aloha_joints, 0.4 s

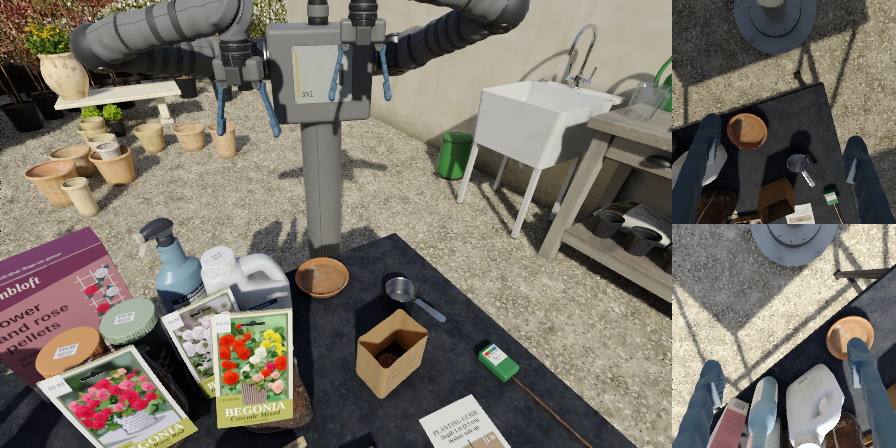R joints 106 56 -80 131 -112 126 -133, 354 -217 371, 0 0 -100, 24 97 0, 124. L joints 113 28 -77 120 -103 124 -135, 336 62 436, 0 0 -100, 15 99 0, 124. Camera 1159 -130 658, -80 13 -59, 16 99 0
[1.975, 0.497, -1.340, 2.096, -1.794, 2.158, -2.361, 1.00, 1.855, 0.982, -1.404, 2.291, -1.955, 2.197, -2.319, 1.00]

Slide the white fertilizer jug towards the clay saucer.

[1.880, 0.483, -1.347, 2.078, -1.875, 2.076, -2.103, 1.00, 1.797, 0.976, -1.337, 2.291, -1.999, 2.252, -1.669, 1.00]
